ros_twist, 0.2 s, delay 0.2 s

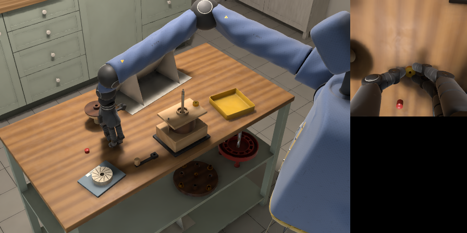R 888 61 873, 1 -1 -100, -93 38 -1, 13, tips 0 -18 176, 15 18 177, -15 17 177. Camera 24 1093 2122, 36 -67 -64, -87 -49 1

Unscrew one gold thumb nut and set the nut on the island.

twist: {linear: {x: 0.000, y: 0.000, z: 0.000}, angular: {x: 0.00, y: 0.00, z: 0.00}}
gripper: {position: 0.000}
thumb: {thumb_x: 0.000, thumb_y: -0.052, thumb_z: 0.020}
index: {index_x: 0.000, index_y: 0.037, index_z: 0.014}
middle: {middle_x: 0.000, middle_y: 0.035, middle_z: 0.011}
